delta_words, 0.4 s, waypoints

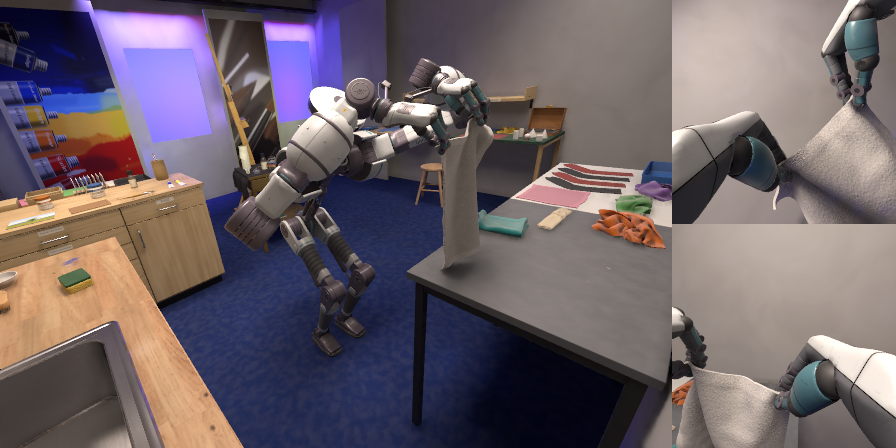R 274 167 851, 61 78 17, 56 -26 -79, 0, tips 22 48 154, 29 65 156, 5 61 155. L 416 130 970, 48 83 -30, -24 45 86, 0, tips 23 -52 154, 25 -69 156, 5 -61 155. Base. Camera 1407, -3 41 91, 100 8 0

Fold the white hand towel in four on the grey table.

R left 15 up 20 away 2 tipnear 4 cw 4 tipleft 2t503535485i499477490m502491495 L left 12 up 1 away 6 ccw 8 tipleft 5t502470486i504524491m502510494 B500500500
